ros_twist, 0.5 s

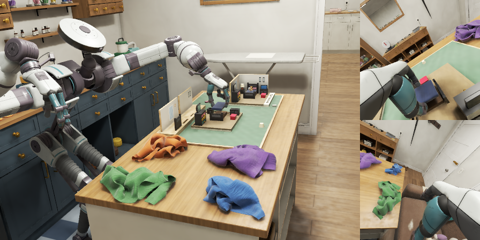R 523 -605 300, 1 1 -100, 93 -36 1, 119, tips 21 -14 152, 30 130 154, 6 130 155. L 799 250 100, 2 -1 -100, -100 -5 -2, 32, tips 20 -23 153, 22 -94 155, 9 -56 78. Base. Camera 1431 -1428 670, -43 83 -34, 90 44 -7

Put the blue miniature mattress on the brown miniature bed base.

right_twist: {linear: {x: 0.000, y: 0.000, z: 0.000}, angular: {x: 0.00, y: 0.00, z: 0.00}}
right_gripper: {position: 0.119}
right_thumb: {thumb_x: 0.000, thumb_y: 0.000, thumb_z: 0.000}
right_index: {index_x: 0.000, index_y: 0.000, index_z: 0.000}
right_middle: {middle_x: 0.000, middle_y: 0.000, middle_z: 0.000}
left_twist: {linear: {x: -0.002, y: -0.002, z: -0.026}, angular: {x: 0.00, y: 0.00, z: 0.00}}
left_gripper: {position: 0.017}
left_thumb: {thumb_x: 0.000, thumb_y: 0.000, thumb_z: 0.000}
left_index: {index_x: 0.000, index_y: 0.000, index_z: 0.000}
left_middle: {middle_x: 0.000, middle_y: 0.000, middle_z: 0.000}
cmd_vel: {linear: {x: 0.000, y: 0.000}, angular: {z: 0.000}}
